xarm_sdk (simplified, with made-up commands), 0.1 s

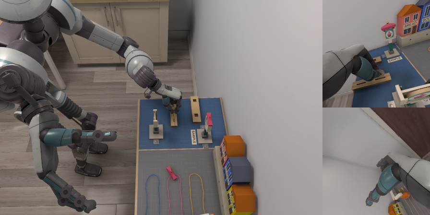R 553 -586 715, 98 -13 -15, -18 -90 -41, 119, tips 21 -14 152, 30 130 154, 6 130 155. L 671 -27 91, 15 -24 -96, -96 -27 -8, 0, tips 21 -50 153, 25 -68 155, 9 -55 79. Base. Camera 708 -747 1220, -8 54 -84, 99 14 0
right.set_servo_cartesian([553.4, -585.5, 714.6, -109.7, -64.5, -79.6])
right.set_gripper_position(850)
right.move_thumb(21.3, -13.6, 151.9)
right.move_index(29.9, 129.6, 153.6)
right.move_middle(5.7, 130.3, 154.5)
left.set_servo_cartesian([671.0, -26.6, 91.3, -175.1, -15.5, -75.3])
left.set_gripper_position(0)
left.move_thumb(21.4, -49.9, 152.7)
left.move_index(24.6, -67.9, 154.7)
left.move_middle(8.6, -55.0, 78.8)
base.move(0.0, 0.0, 0.0)

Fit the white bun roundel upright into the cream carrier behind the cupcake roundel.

right.set_servo_cartesian([553.4, -585.0, 714.9, -109.7, -64.5, -79.6])
right.move_thumb(21.2, -13.5, 151.9)
right.move_index(30.0, 129.5, 153.6)
left.set_servo_cartesian([672.5, -29.7, 111.3, -175.6, -15.5, -85.2])
left.move_thumb(23.4, -64.3, 147.4)
left.move_index(27.5, -53.6, 149.0)
left.move_middle(8.6, -55.1, 78.8)
base.move(-0.2, 0.0, 0.0)
